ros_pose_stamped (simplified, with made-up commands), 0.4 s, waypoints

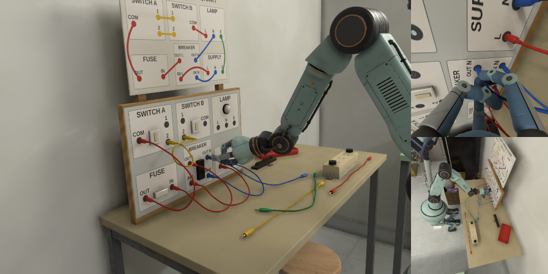R 595 3 125, 94 15 -31, -34 40 -85, 14, tips 0 28 101, 8 3 142, -8 3 142. Base. Camera -84 804 425, 65 -73 -21, -75 -66 -6
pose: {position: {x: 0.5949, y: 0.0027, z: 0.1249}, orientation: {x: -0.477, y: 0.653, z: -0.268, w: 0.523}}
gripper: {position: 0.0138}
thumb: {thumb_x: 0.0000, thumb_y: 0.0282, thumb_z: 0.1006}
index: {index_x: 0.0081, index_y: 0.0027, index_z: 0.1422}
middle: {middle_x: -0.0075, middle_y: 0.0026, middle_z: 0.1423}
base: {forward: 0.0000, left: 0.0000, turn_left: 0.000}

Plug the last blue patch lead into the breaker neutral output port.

pose: {position: {x: 0.5957, y: 0.0027, z: 0.1251}, orientation: {x: -0.477, y: 0.653, z: -0.268, w: 0.524}}
gripper: {position: 0.0246}
thumb: {thumb_x: 0.0000, thumb_y: 0.0280, thumb_z: 0.0995}
index: {index_x: 0.0152, index_y: 0.0067, index_z: 0.1412}
middle: {middle_x: -0.0145, middle_y: 0.0066, middle_z: 0.1413}
